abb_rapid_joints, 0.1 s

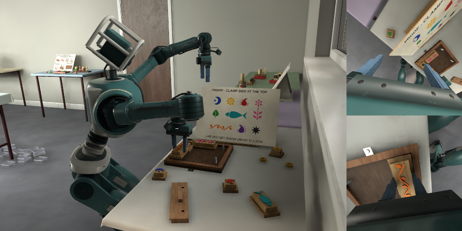R joints 101 35 -106 131 -89 77 35, 307 -98 55, 0 0 -100, -87 50 0, 39. L joints 127 32 -104 72 -63 106 -140, 503 211 324, 0 0 -100, 0 -100 0, 110. Torso joints 258. Base. Camera 145 -1306 580, 11 95 -29, 99 -13 -4
T_ROB_R: MoveAbsJ [101.4,35.0,-105.7,130.9,-88.6,77.2,34.5], vmax, fine, tool0;
T_ROB_R: g_MoveTo 39.1;
T_ROB_L: MoveAbsJ [126.6,32.5,-103.6,71.9,-62.8,105.8,-140.4], vmax, fine, tool0;
T_ROB_L: g_MoveTo 110.0;
Set_torso [258.1];
Set_base [0.0,0.0,0.0];

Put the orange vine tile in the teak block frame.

T_ROB_R: MoveAbsJ [100.8,34.9,-106.2,130.8,-89.6,76.8,34.7], vmax, fine, tool0;
T_ROB_R: g_MoveTo 28.8;
Set_base [-0.1,0.0,0.0];
